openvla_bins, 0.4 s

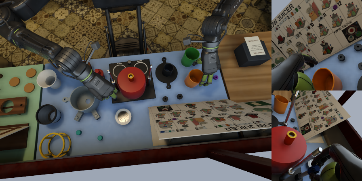R -113 6 623, 5 30 95, 81 54 -21, 13, tips 15 31 124, 24 60 126, 6 59 125, -10 43 56, -22 41 51. L 300 -80 679, 2 28 96, -24 -93 28, 92, tips 15 7 124, 24 -100 126, 6 -101 125, -10 -40 66, -21 -39 59. Base. Camera 1513, -2 -29 -96

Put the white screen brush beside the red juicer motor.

128 130 136 128 128 128 0 128 128 128 128 128 128 128 128 128 128 128 128 128 128 128 128 128 128 128 128 128 245 128 128 128 128 128 128 128 128 128 128 128 128 128 128 128 128 128 128
